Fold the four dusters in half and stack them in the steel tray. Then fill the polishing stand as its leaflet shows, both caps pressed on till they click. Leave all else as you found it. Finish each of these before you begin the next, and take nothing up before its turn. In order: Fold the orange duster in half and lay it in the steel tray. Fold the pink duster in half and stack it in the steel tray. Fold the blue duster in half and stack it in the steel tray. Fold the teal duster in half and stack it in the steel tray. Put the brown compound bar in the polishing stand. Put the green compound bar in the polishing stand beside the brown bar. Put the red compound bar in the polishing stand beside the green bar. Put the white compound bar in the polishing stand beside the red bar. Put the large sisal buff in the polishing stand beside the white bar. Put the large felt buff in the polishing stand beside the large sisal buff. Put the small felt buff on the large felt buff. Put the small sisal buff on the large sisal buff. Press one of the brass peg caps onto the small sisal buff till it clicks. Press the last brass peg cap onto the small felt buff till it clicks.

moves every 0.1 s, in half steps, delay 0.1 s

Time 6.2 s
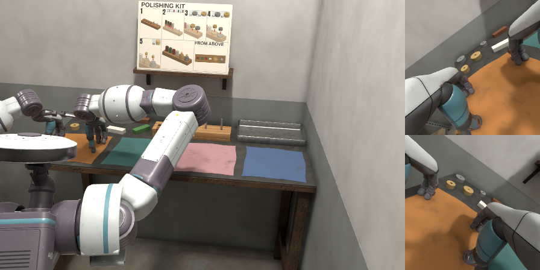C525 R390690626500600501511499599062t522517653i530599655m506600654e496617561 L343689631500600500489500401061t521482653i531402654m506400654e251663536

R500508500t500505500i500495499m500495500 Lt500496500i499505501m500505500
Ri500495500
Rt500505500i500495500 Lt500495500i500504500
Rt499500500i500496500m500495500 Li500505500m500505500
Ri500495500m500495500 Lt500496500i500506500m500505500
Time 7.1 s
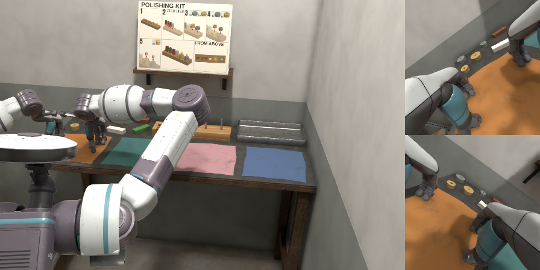C525 R390690626500600500511500599052t521518653i530589655m506592654e496617561 L343689631500600501489501401050t521479653i530408655m506408654e251663536

Ri500495500m500495500 Lt501495500m500505500
Ri500494500m500495500 Lt501495500m500505500
Ri500494500m500495500 Lt501495500m500505500
Ri500494500m500495500 Lt501494500i500499501m500505500
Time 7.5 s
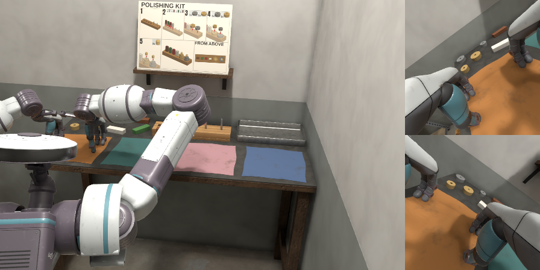C525 R390690626500600501511499599047t521518653i530584655m506587655e496617561 L343689631500600500489500401044t521476654i530410654m506414655e251663536

R500508500t500501500i500493500m500495500 Lt500493500m500505500
Rt500501500i500497499m500494500 Li500499500m500506499
Rm500494500 Lt500492500m500506500
Rm500494500 Lt501491499m500506500
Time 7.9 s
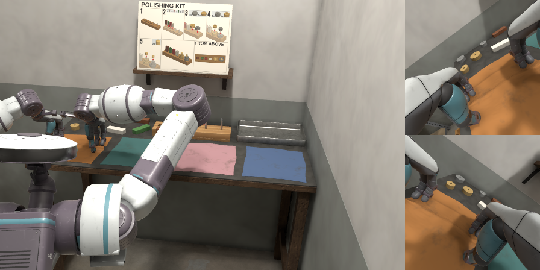C525 R390689626500600501511499599043t521518653i530581656m506581655e496616561 L343689631500600500489500401039t521474654i530410655m506418655e251663536

Rm500494500 Lm500505500
Rt500511499i500496499m500497498 Lt501490499m500506499
R500510500t502526495i500486496m500492496 Lm500506499
Rt503540490i500477492m500488494 Lm500506499
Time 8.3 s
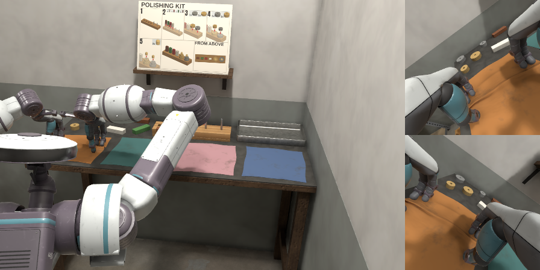C525 R391689626500600501511499599038t521519653i530579654m506578655e496616561 L343689631500600500489500401032t521469654i530409654m506424655e251663536

Rt504540488i500478491m500488495 Lt500493499m500505500
Rt503526491i499484494m500489497 Lt500492499m500504500
R500506500i499486495m500492499 Lm500504500
R500508500t502516494i499485494m501493499 Lt500492499m500505500
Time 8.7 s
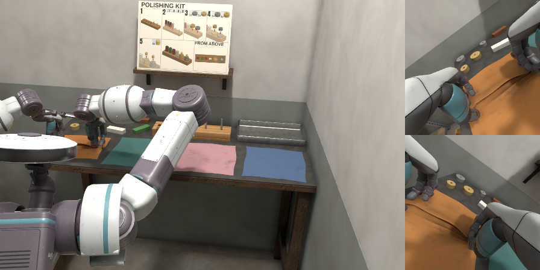C525 R390690626500600501511499599000t523551647i530563650m506565649e496617561 L343689631500600500489500401027t521467654i530409654m506430654e251663536

Rt503519493i500483493m501492498 Lt500492499
Rt503521492i498481492m501492498 Lm500505500
Ri499479492m500491498 Lt500493499m500505500
Rt504523491i502478491m500491497 Lt500494499m500505500
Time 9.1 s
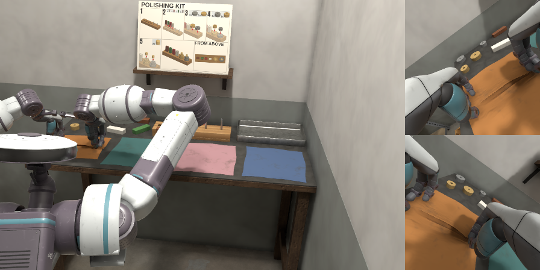C525 R390690626500600501511499599000t521550648i527563652m507560651e496617561 L343689631500600500489500401020t522462654i530409654m506435655e251663536

Rt504524490i499477490m500491496 Lt500495500m500500499
R499510502t504526489i498476489m501491496 Lt500495499m500499499
R499510502t505527488m502491496 Lt499494499
Rt505528488i499475488 Lt500492497i500504499m500503499
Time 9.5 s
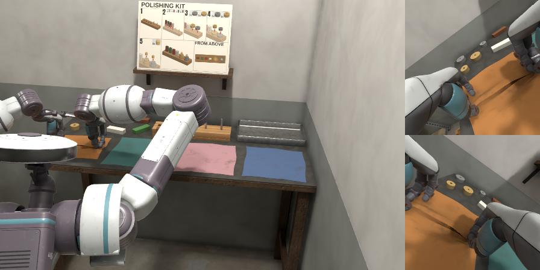C525 R391690626500600501511499599000t521550649i529561653m505555650e496617561 L344689631500600500489500401015t522458654i530409654m506436654e251663536

R500508500 Lt502479492i500513497m501509496
Rt505529488i498475488 Lt504466485i500522495m501513494
Rt505529487i498475487 L498508504t504466484i500520495m501512494
Rt505530487 Lt501476488m501512494
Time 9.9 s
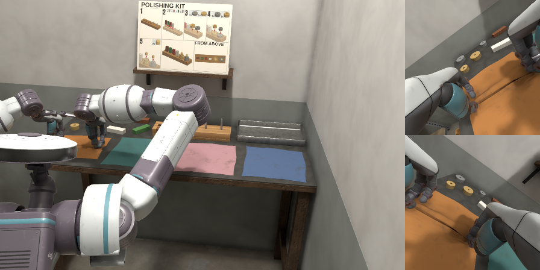C525 R391689626500600501511499599000t521550650i530560654m506553650e496616561 L344689631500600500489500401000t525444649i530421652m506438653e251663536

Rt505530486 Li499512496m501507497
Ri498474487 L499506502t500484492i499513496
Lt501484492i499514496
Lm500501500
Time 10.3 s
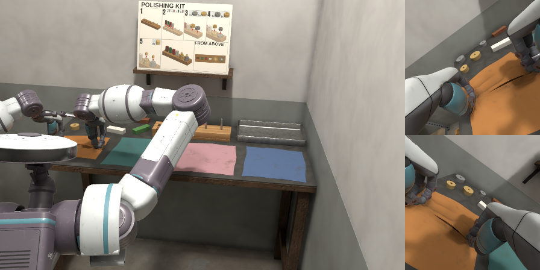C525 R390689626500600501511499599000t521551651i530561654m506553650e496616561 L344690631500600500489500401000t525434645i530422652m507450648e251663536

L496508503t501483491i500515495
Li500516495
hold
Lt501483491
hold
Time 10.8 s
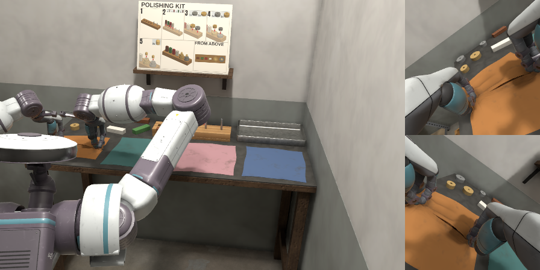C525 R390689626500600501511499599000t521551651i530561654m506553650e496616561 L343690631500600501489501401000t525433646i530421652m507451648e251663536

hold
R501510503
Lt501483490
Li499517494
hold
R502508501
hold
hold
R501510503
L498508504
hold
hold
R502508501
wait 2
R501504503 L498502504
R501498503 L498496504
R502488501 L498486504
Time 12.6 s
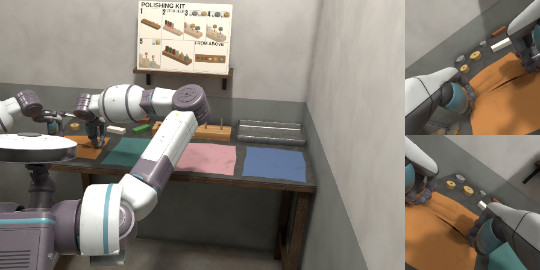C525 R390689626500600501511499599000t521551651i530560654m506553650e496616561 L344690631500600500489500401000t525433646i530421653m507451648e251663536

R500478500 L499476502
R500468500 L502468501
R500464500 L503466499
R500466500 L500464500
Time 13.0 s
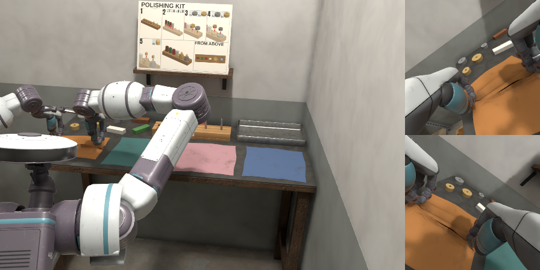C525 R390684626500600501511499599000t521551651i530560654m506553650e496614560 L344684631500600500489500401000t524433646i530421653m507451648e252661537

R500472500 L499472502e505482503
Ri498478487m501500498 L500486500t497517507i500496502m499489507e501484498
Lt497514507i500499502e502496501
Rm501499498 Lt498514506m499486505
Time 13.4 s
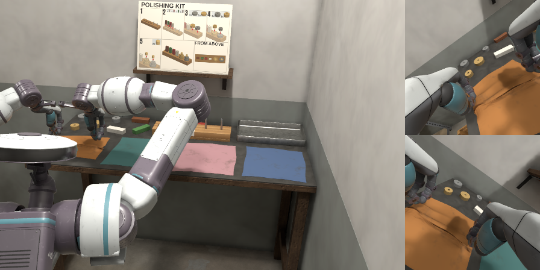C525 R391679626500600501511499599000t521552650i530561654m506554650e496612558 L344679631500600500489500401000t523437648i530420654m506446651e253658537

Rt504524489i498480490m500498499 Lt498508503i500503501
Rt502516492i498485493m500500499 Li500504500m500494501
Rt501510495i499488495m499502501 Lt499507501i500510500m500493501
R500502500t501505497i500494497m499506502 L500502500t499509500i500506499m500491500
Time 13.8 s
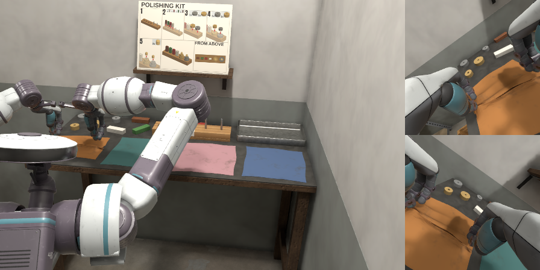C525 R391680626500600501511499599000t521553650i530563654m506556650e496612558 L343680631500600500489500401000t522448653i530423655m506436654e253658537

R500504500t500490500i501509500m498517504 L500504500t500511500i500500499m500489500
R500508500t499477502i502523502m498526505 L499508502t500512500i500493500m500489500
R500510500t499475503i502524502m500519502 L499512502t500512500i500489500m500489500
R499514502t499482502i499518501m501516501 L500514500t500512500i500489500m500489500
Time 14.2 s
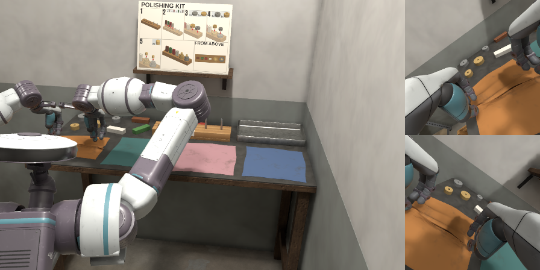C525 R391681626500600501511499599018t521539651i532577655m504577655e496612558 L343681632500600500489500401017t522460653i530423654m506423654e253659537

R499516502t500493501 L500516500t500509500i500492500m500492500
R500516500498500499500i498502499m501505500 L499516502
R500516500 L501516503
R497516501t501501501i500499500 L502514501
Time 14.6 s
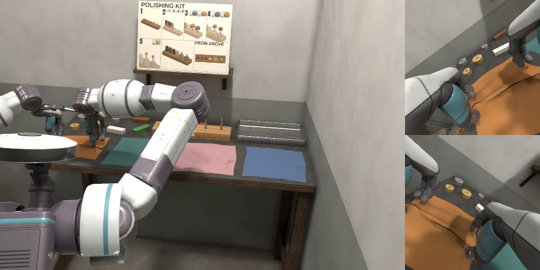C525 R390684626500600500511500599040t520527652i531589655m505587655e496613559 L344684632500600500489500401036t521470653i530414654m506414654e252661537

R497518501i500499500 L500516500
R500516500499500502500 L499514502
R500514500t500501500 L499514502
R500510500t500501500i499499500 L502510501
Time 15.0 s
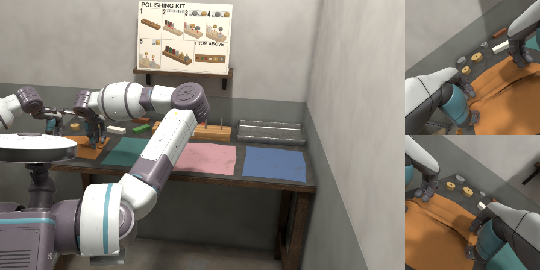C525 R390687626500600499511501599039t521528653i531588655m505587655e495614560 L344687632500600500489500401037t521471653i530414654m506413654e252662537

R500508500 L500508500
hold
hold
hold
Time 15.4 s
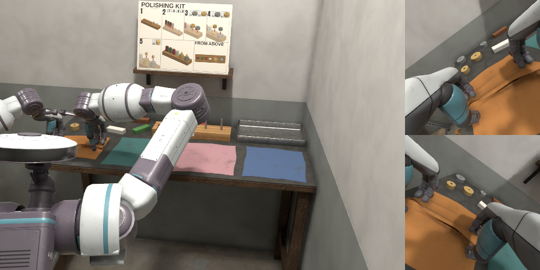C525 R390689626499600499511501599038t521529653i530587655m505587655e495615560 L344689632500600500489500401037t521471653i530414654m506413654e252663537

R500500500 L500500500
R500504500 L500504500
R500508500 L500508500
R499508502 L500508500
R499508502 L500508500
R500510500498500499500m501500500 L500510500
